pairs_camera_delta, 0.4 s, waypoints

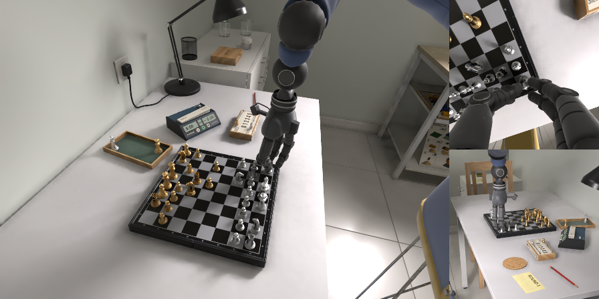R 133 36 731, -4 78 62, 66 -44 60, 9, tips 0 -15 177, 15 15 179, -15 19 178. Camera 532, 4 -79 -62

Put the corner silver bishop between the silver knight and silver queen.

position x=+0 y=-3 z=-5 rotation rx=-0.1 ry=+0.4 rz=+0.3 grip=-4 thumb thumb_x=+0 thumb_y=+2 thumb_z=-1 index index_x=+0 index_y=-4 index_z=-1 middle middle_x=+0 middle_y=+0 middle_z=+0
